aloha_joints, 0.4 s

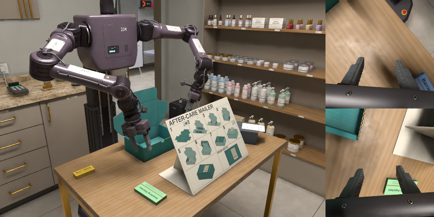R joints 70 46 -95 98 -56 -22 22, 501 -156 913, 25 13 -96, 89 37 28, 59. L joints 78 74 -110 104 -64 9 -18, 328 327 909, -22 -26 -94, -70 71 -3, 56. Torso joints 851. Base. Camera 1246 -743 1454, -68 64 -36, 69 73 0
[1.358, 1.299, -1.914, 1.816, -1.124, 0.159, -0.316, 0.51, 1.218, 0.796, -1.657, 1.713, -0.983, -0.392, 0.392, 0.53, 0.851, 0.000, 0.000, 0.000]

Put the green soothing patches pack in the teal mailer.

[1.301, 1.532, -1.895, 1.730, -1.058, 0.209, -0.276, 0.58, 1.143, 0.787, -1.542, 1.594, -0.983, -0.409, 0.785, 0.61, 0.851, 0.000, 0.000, 0.000]
